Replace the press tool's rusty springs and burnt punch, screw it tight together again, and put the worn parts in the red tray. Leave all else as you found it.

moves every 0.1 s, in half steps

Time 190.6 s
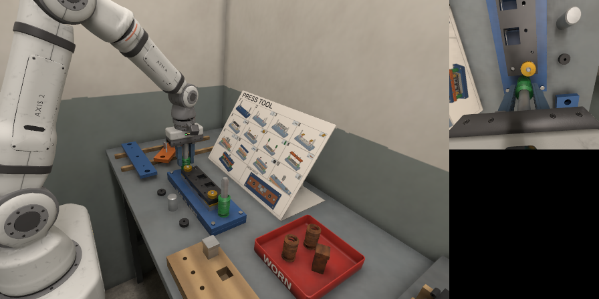C526 R472607436500600500415500448031e427491378

R500500500500500500515
hold
hold
hold
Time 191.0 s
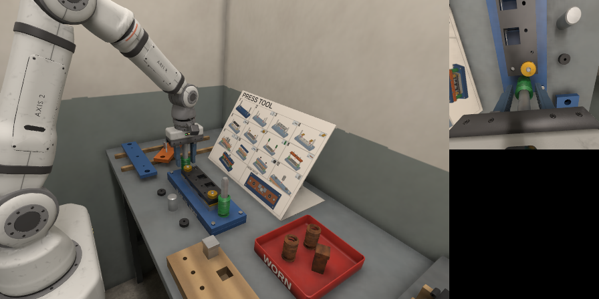C526 R472607436500600500415500448046e427491378

R500500500
hold
hold
R500482500
R500464500
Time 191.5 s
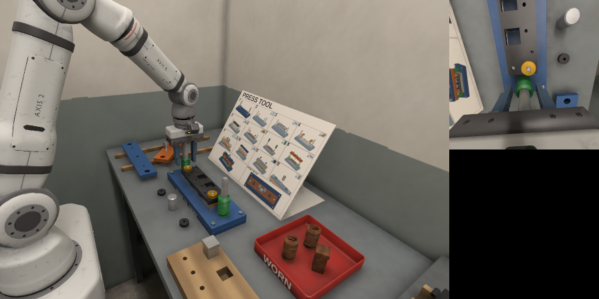C526 R472604436500600500415500448046e427490378

R500446500
R500438500
R500432500
R499432502500502500528
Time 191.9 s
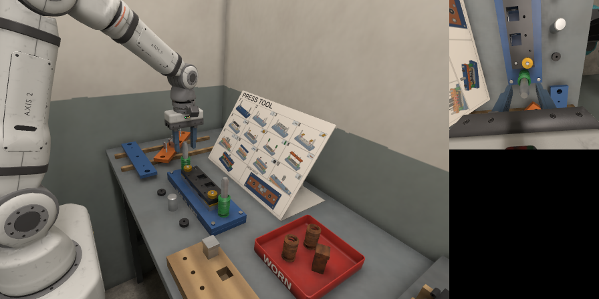C526 R472591436500600500415500448046e423488372

R497438510500508500500
R491446523500514500500
R482462549499520502500
R474476575499524502500
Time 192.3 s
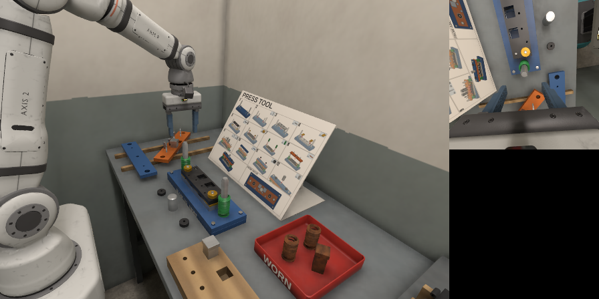C526 R469581443500600500409500458074e420487371

R468490593500526500500
R466498597500526500500
R464504595502526501500
R466510597502526501500
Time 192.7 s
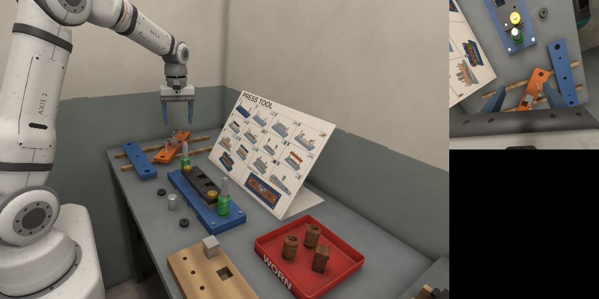C526 R463580461500600499403500474074e422492384

R466516597502526501500
R467524595500526500500
R469538589500526500500
R471550580502524501500
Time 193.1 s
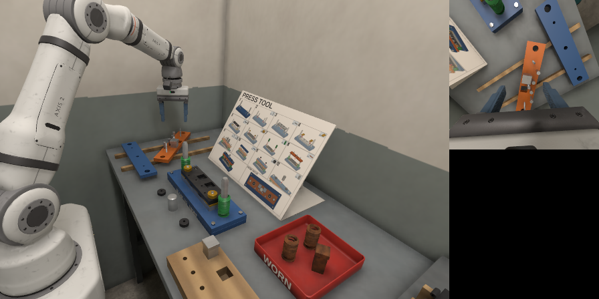C526 R455587483500600499400500496074e423500399

R476564562502524501500
R485572544503526500500
R492564524501526498500
R497546510500524500500
